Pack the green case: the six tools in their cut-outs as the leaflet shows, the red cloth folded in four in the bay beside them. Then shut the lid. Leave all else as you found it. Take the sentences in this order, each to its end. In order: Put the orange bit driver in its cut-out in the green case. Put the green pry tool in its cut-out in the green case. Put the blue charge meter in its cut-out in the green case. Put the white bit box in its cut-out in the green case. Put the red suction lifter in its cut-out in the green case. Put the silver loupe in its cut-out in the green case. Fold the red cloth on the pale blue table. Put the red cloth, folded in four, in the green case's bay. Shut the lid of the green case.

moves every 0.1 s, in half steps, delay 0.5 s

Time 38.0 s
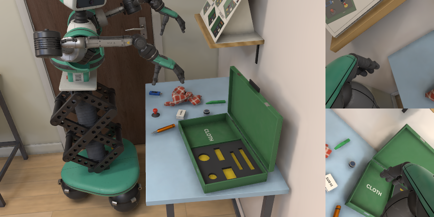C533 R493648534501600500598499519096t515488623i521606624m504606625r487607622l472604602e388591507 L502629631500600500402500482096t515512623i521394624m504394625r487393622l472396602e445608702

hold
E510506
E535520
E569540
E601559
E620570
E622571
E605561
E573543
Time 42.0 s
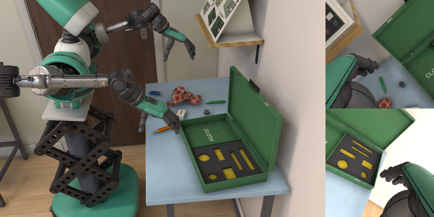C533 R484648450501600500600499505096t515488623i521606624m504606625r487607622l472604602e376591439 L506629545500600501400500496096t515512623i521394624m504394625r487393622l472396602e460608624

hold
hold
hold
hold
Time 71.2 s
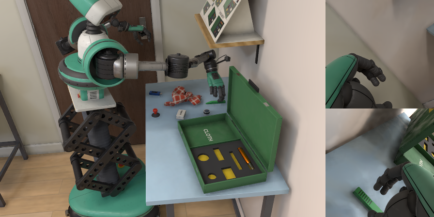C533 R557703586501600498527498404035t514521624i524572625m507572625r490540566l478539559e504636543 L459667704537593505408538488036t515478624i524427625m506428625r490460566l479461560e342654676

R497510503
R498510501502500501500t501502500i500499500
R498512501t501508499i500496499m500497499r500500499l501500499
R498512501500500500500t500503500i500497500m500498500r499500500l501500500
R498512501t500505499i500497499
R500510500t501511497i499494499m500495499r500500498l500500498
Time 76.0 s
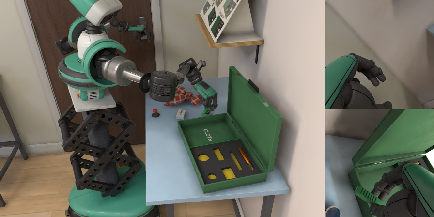C533 R539691540502600499580498440008t515534624i524557625m507557625r490541556l478542551e489626481 L459667704537593505408538488036t515478624i524427625m506428625r490460566l479461560e342654676

R546500380500460500500e442508485
R549498381499460498500
R549498390501462498500t505523491i497487495
R543502399499466498500
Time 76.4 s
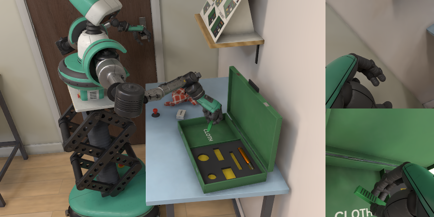C533 R541691513502600499595498468008t515534624i524557625m507557625r490543556l478542551e461626461 L459667704537593505408538488036t515478624i524427625m506428625r490460566l479461560e342654676

R536516424499468498500
R523532448499472498500
R512534474499478498500
R504528491499486498500
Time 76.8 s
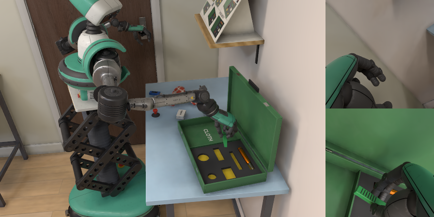C533 R550691488501600500600499497008t515534624i524557625m507557625r490543556l478542551e448626457 L459667704537593505408538488036t515478624i524427625m506428625r490460566l479461560e341654676

R500518500
R498506501498498501500
hold
hold
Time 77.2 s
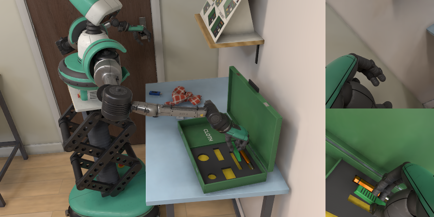C533 R557695473501600501598498519008t515534624i523558626m507557625r490543556l478542551e451626457 L459667704537593505408538488036t515478624i524427625m506428625r490460566l479461560e341654676

R500500500
R500504500
R498506501502498499500
R499508502
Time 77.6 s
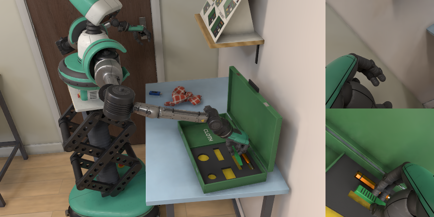C533 R557698473502600500597498524008t515534624i523558626m507557625r490543556l478542551e453626458 L459667704537593505408538488036t515478624i524427625m506428625r490460566l479461560e341654676

R499508502
R498510501
R498510501500498500500
R498510501
R500510500
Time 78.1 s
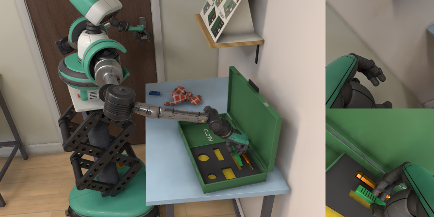C533 R557699473502600501597498525008t515534624i523558626m507557625r490543556l478542551e453626458 L459667704537593505408538488036t515478624i524427625m506428625r490460566l479461560e341654676

R500510500
R500510500
R500510500
R500508500
